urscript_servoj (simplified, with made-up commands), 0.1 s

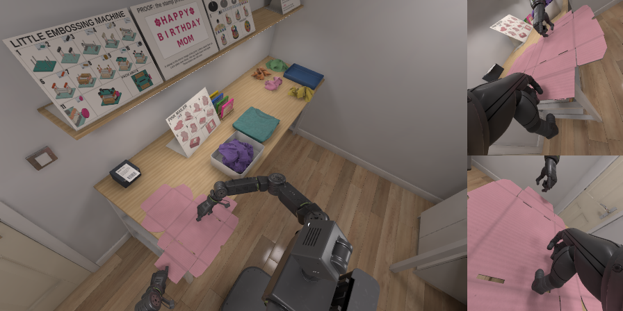R joints 61 36 -75 84 93 -51 -37, 543 -68 19, -1 8 -100, 28 96 8, 28, tips 13 11 91, 13 67 92, 6 37 63, -8 34 56, -18 33 50. L joints 49 67 -66 98 102 -44 -42, 492 268 19, 1 -9 -100, -55 83 -8, 29, tips 13 -11 90, 13 -68 92, 6 -37 63, -9 -34 55, -18 -33 50. Torso joints 724. Base. Camera 246 322 1169, 28 -57 -77, -82 -56 12
right: servoj([1.0684, 0.6280, -1.3039, 1.4641, 1.6170, -0.8836, -0.6497])
right: rq_move(166)
right: set_thumb([0.013, 0.011, 0.091])
right: set_index([0.013, 0.067, 0.092])
right: set_middle([0.006, 0.037, 0.063])
right: set_ring([-0.008, 0.034, 0.056])
right: set_little([-0.018, 0.033, 0.050])
left: servoj([0.8525, 1.1775, -1.1571, 1.7117, 1.7723, -0.7611, -0.7265])
left: rq_move(164)
left: set_thumb([0.013, -0.011, 0.090])
left: set_index([0.013, -0.068, 0.092])
left: set_middle([0.006, -0.037, 0.063])
left: set_ring([-0.009, -0.034, 0.055])
left: set_little([-0.018, -0.033, 0.050])
set_torso([0.724])
set_base([0.000, 0.000, 0.0000])

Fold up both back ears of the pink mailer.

right: servoj([1.0702, 0.6283, -1.2965, 1.4415, 1.6301, -0.8902, -0.6678])
right: rq_move(165)
right: set_ring([-0.009, 0.034, 0.055])
left: servoj([0.8692, 1.1428, -1.1572, 1.6818, 1.7649, -0.7806, -0.7259])
left: rq_move(163)
left: set_index([0.013, -0.067, 0.091])
left: set_little([-0.017, -0.033, 0.050])
set_base([0.000, 0.000, 0.0002])
